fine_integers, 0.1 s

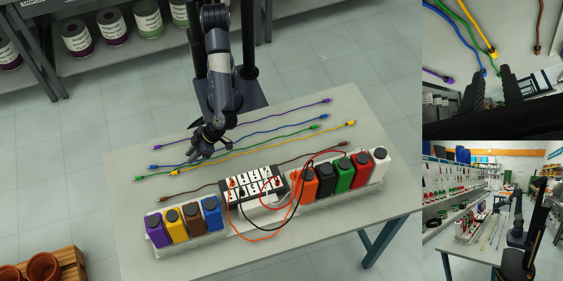R 378 -222 86, 0 -66 -75, 99 -9 8, 24. Base. Camera 1222 -237 1443, -55 7 -83, 27 96 -10
37836,-22199,8617,18880,16814,-6367,2416,0,0,0

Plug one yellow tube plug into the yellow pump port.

37783,-23077,6944,17631,17671,-7212,2416,2,0,0
